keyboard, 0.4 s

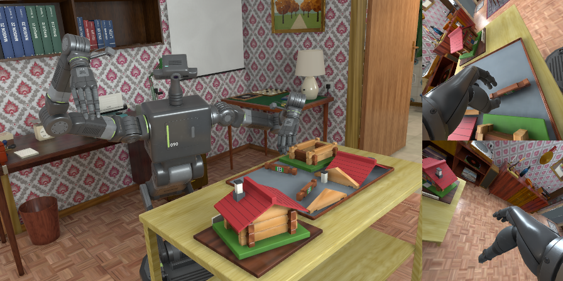R -385 237 1119, 0 100 0, 38 0 -93, 96, tips 15 -12 123, 21 106 124, 4 106 125, -13 107 122, -28 104 102. L 281 541 1480, 1 100 0, 52 -1 85, 30, tips 15 -24 124, 24 -69 126, 6 -69 125, -10 -40 66, -22 -39 60. Base. Camera 1445, -2 31 95, 100 7 0

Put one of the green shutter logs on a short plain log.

L> a17 f36 s5 e7
